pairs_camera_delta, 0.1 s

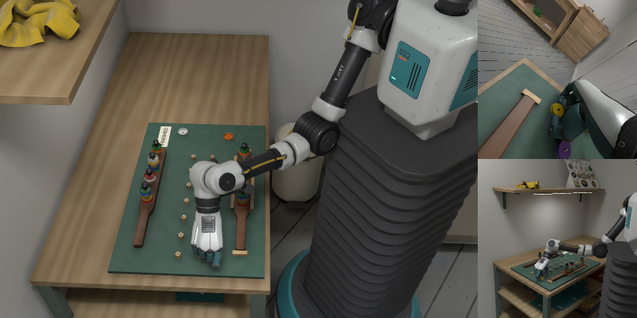R -61 254 1203, 0 71 70, 2 70 -71, 14, tips 17 25 107, 18 66 108, 7 44 70, -10 40 62, -21 39 56. Base. Camera 1048, 0 -70 -71

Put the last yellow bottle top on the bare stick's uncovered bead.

position x=-6 y=-36 z=+7 rotation rx=+0.0 ry=+2.5 rz=+2.4 grip=-14 thumb thumb_x=+0 thumb_y=+3 thumb_z=-2 index index_x=+1 index_y=-5 index_z=-2 middle middle_x=+0 middle_y=+0 middle_z=-1 ring ring_x=+0 ring_y=+0 ring_z=-1 little little_x=+0 little_y=+0 little_z=-1 | base forward=+0 left=+0 turn_left=+0.0
